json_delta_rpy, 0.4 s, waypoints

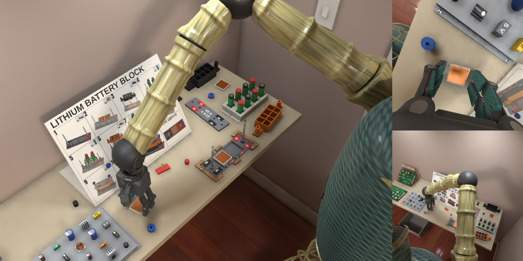R 685 137 878, 0 0 -100, 100 -5 0, 59. Camera 238 683 1964, 28 -60 -75, -91 -42 0

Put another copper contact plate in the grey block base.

{"arm": {"position": {"x": -0.2, "y": -0.7, "z": -7.0}, "rotation": {"roll": 0.0, "pitch": -0.1, "yaw": -0.1}}}
